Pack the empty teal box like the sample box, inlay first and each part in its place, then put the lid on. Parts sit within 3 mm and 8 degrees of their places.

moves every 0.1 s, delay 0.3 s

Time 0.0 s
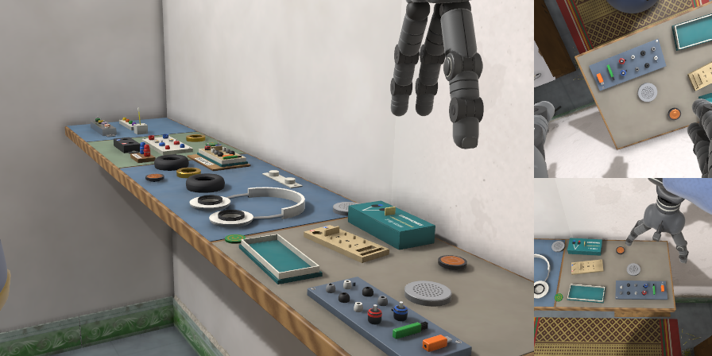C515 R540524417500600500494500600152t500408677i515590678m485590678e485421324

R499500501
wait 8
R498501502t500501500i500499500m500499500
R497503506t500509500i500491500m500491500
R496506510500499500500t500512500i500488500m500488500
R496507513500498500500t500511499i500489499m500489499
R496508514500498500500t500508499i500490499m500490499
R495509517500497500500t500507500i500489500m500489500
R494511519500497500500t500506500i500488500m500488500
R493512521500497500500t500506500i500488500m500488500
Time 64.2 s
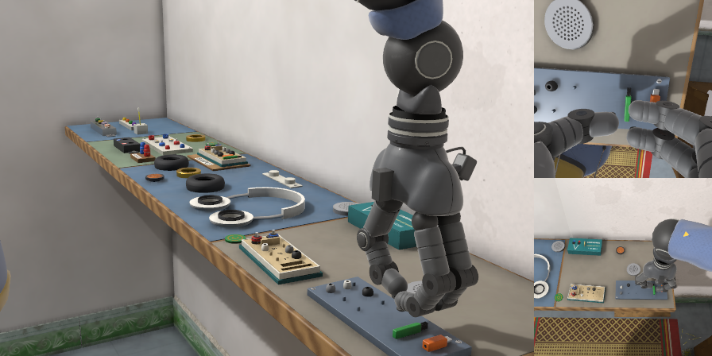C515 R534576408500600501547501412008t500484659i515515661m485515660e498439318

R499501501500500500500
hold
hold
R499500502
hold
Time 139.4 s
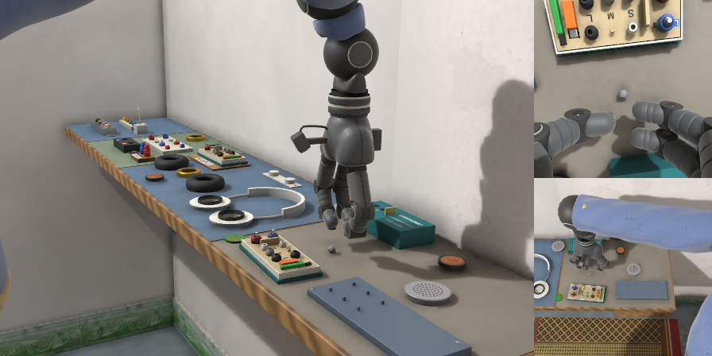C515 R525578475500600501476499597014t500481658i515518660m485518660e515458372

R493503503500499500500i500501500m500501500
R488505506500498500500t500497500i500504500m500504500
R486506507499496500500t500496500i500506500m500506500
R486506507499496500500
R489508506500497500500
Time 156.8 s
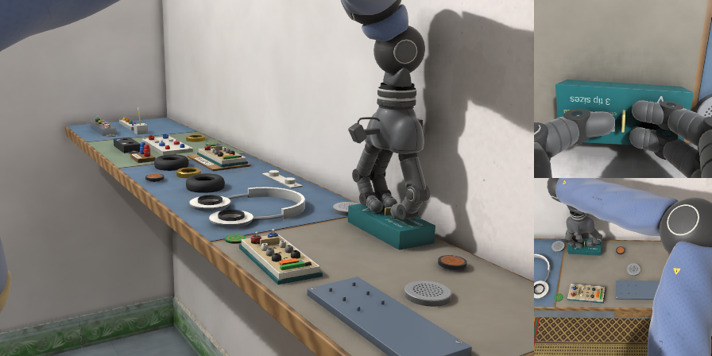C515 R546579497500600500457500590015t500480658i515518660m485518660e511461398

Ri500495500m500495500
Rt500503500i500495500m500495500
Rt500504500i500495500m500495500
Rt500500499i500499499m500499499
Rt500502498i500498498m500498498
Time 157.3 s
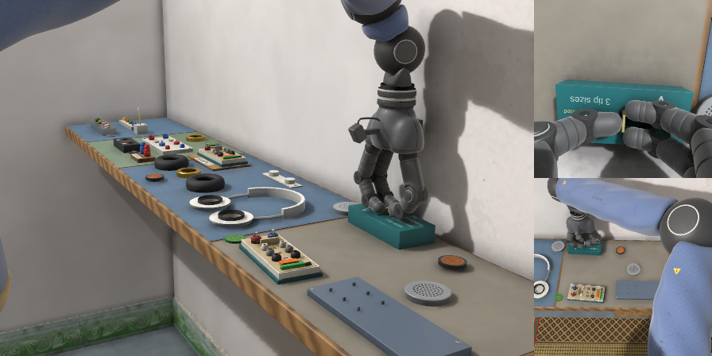C515 R546579497500600500457500590001t500487659i515511660m485511660e511462398

Rt500505496i500496497m500496497
Rt500506496
Rt500506497i500495498m500495498
Rt500506497
R499499500
R499496500
R499493500i500495497m500495497
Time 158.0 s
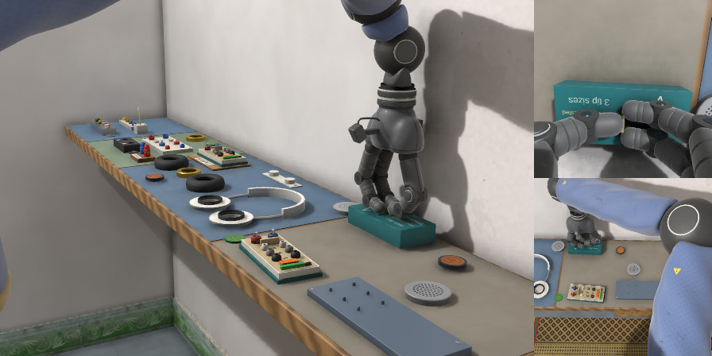C515 R546579497500600500457500590000t500489658i515509660m485509660e511462398

R499490500
R499487500
R499485500
R499485500
R499488500
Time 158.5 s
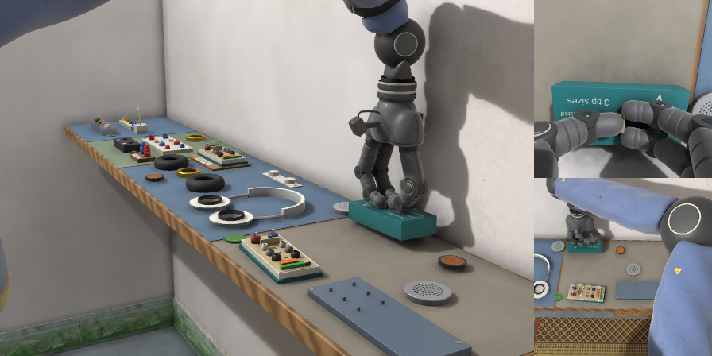C515 R546575497500600500457500590000t500489658i515508660m485509660e510460398

R500491501
R500494501
hold
hold
hold
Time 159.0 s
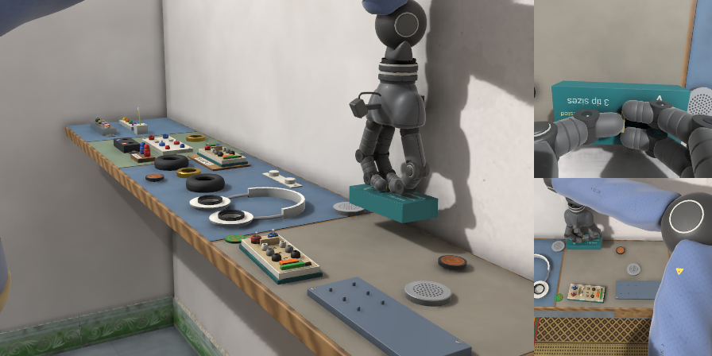C515 R546569497500600500457500590000t500489658i515508660m485509660e509456397

R491498494
R482496488
R473496481501501500500e503490472
R466499476501502500500
R460500472501502501500
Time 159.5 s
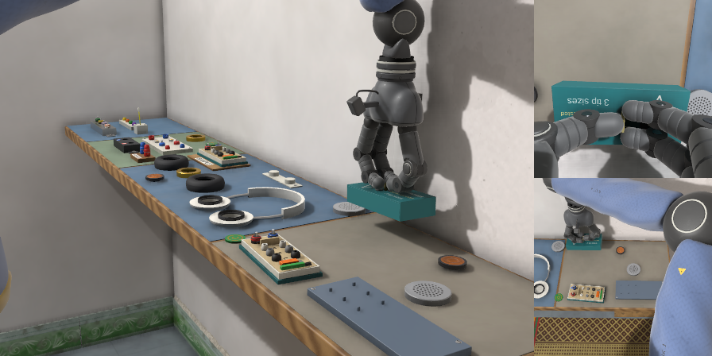C515 R544568496500600500457500590000t500489658i515508660m485509660e509456396

R457501471501502501500
R456500469502502502500e505498460
R456501469501502502500e503497462
R460501472501502502500e502498469
R464501476500502501500
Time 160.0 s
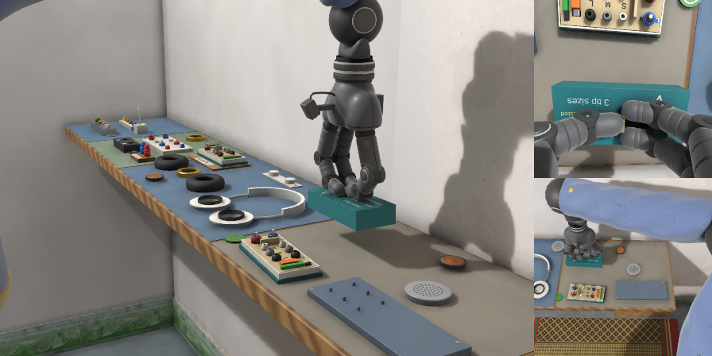C515 R525567482501600502460498591000t500489658i515508660m485509660e511452378

R472502482500502501500
R480504488
R490504494
hold
hold
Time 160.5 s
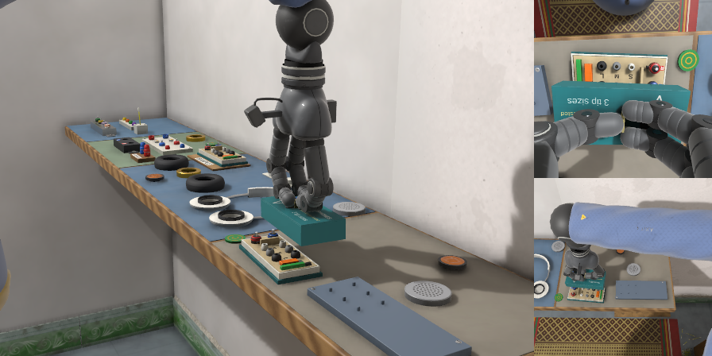C515 R507568469500600504463496593000t500489658i515508660m485509660e512450362

hold
hold
hold
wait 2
R494502499500499501500
R489504497499499503500
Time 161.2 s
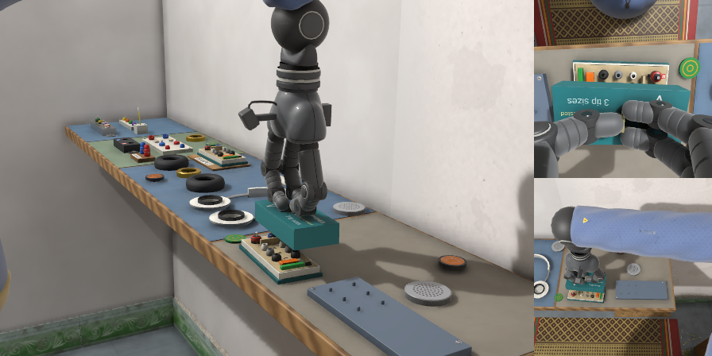C515 R506568468499600504463496593000t500489658i515508660m485509660e512451361

R487506496499498503500
R488508497499498503500
R492510498
R496511500
R498508500500500501500
hold
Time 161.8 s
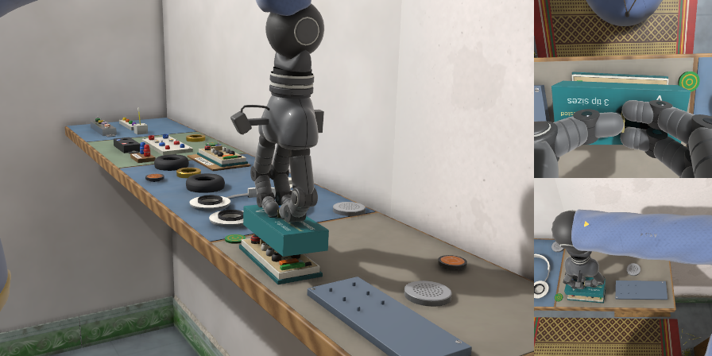C515 R501570467495600503461495592000t500489658i515508660m485509660e513453360

hold
hold
R500501501
R500503501
R499505501
R499506501
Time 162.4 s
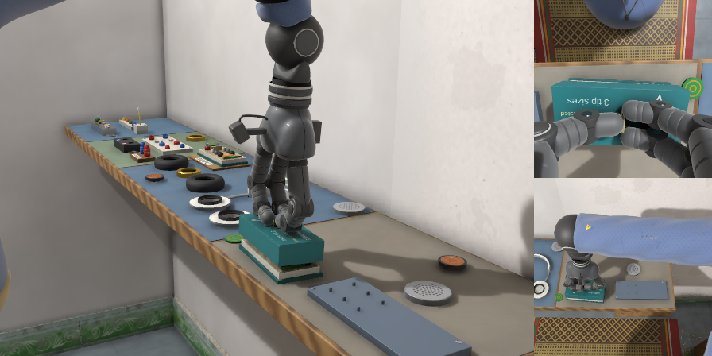C515 R500573466493600503461495592000t500489658i515508660m485509660e515456360

R499504500e499498501
R498502498e498497499
R498501498500500499500
R498502499502500498500
R499503500503500498500
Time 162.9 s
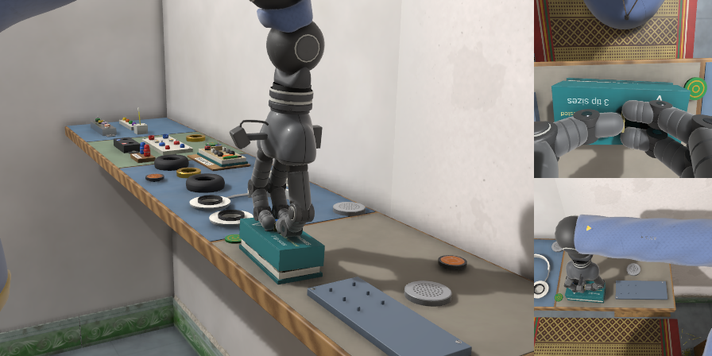C515 R501575466493600503461495592000t500489658i515508660m485509660e515456361

R499504500503500498500
R499505500
R498505501501500499500
R499505501
R499504501
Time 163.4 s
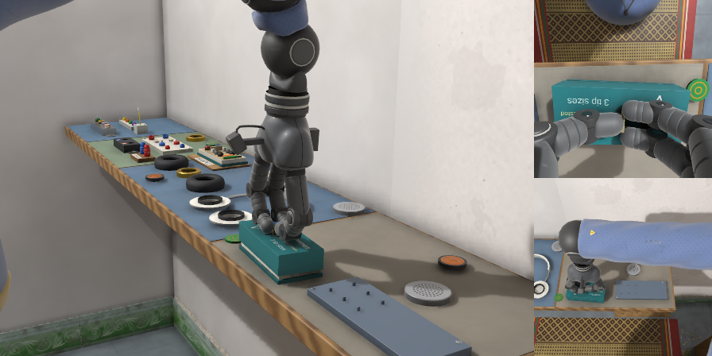C515 R500576465496600506461493592000t500489658i515508660m485508660e515457358

R499503501
hold
R499501501
hold
hold
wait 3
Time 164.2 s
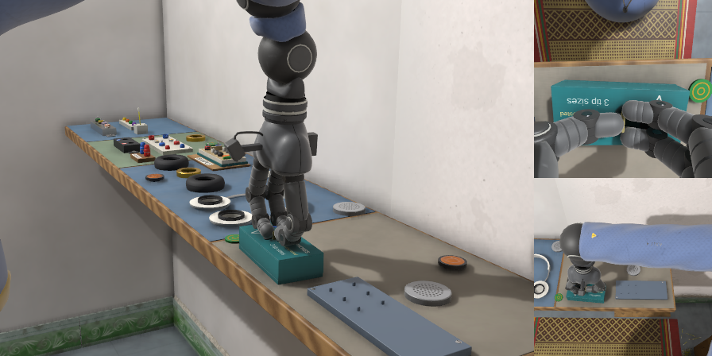C515 R500578465497600507460493592000t500489658i515509660m485509660e516458358

Rt500504499i500496498m500496498
Rt500501500i500499500m500499500
Rt500499500i500501500m500501500
Rt500497500i500502500m500503500
Rt500496500i500504500m500504500
Rt500495500i500506500m500506500
Rt500493501i500506500m500506500
Rt500493501
Rt500493502
hold
R499499500i500501500
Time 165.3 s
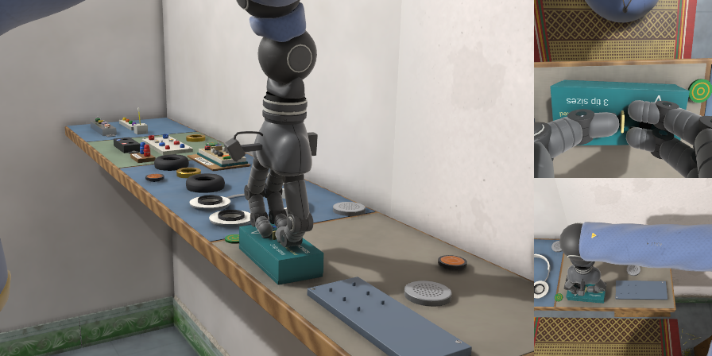C515 R500578466497600507460492592009t500483657i515515660m485515660e516458358

R499490500t500497502
R499480501t500492502i500506500m500506500
R499469501498500499500t500488502i500514500m500514500
R499463501497500498500t500491501
R499460502496500498500t500496500e482468507
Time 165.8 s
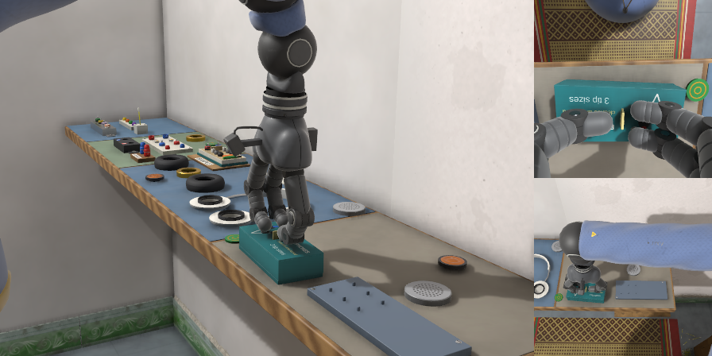C515 R500575465497600507460492592017t500477659i515517660m485517660e515457357

R499462501496500498500t500499499e481468508
R499467502496500499500t500500499
R499476501t500500499
R500489501
R499497500
